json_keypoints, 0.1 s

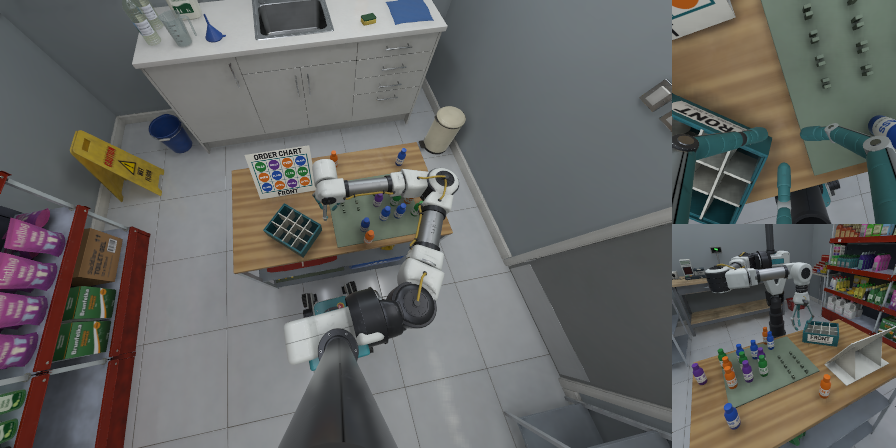R 483 -82 942, 1 1 -100, -77 -63 -1, 42, tips 0 -27 199, 24 14 200, -23 14 200. Base. Camera 64 -20 1853, 36 -9 -93, -24 -97 0
{"arm": {"points": [482.5, -83.1, 1061.9, 507.1, -62.2, 942.2, 459.3, -101.3, 941.5], "thumb": [0.0, -27.4, 199.4], "index": [23.6, 13.7, 199.7], "middle": [-23.5, 13.7, 199.7]}, "base": [0.0, 0.0, 0.000]}

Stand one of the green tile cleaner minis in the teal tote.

{"arm": {"points": [507.1, -151.3, 1065.7, 532.6, -132.9, 945.8, 482.4, -169.0, 945.5], "thumb": [0.0, -27.8, 199.4], "index": [23.3, 13.7, 199.7], "middle": [-24.1, 13.7, 199.6]}, "base": [0.0, 0.2, 0.000]}
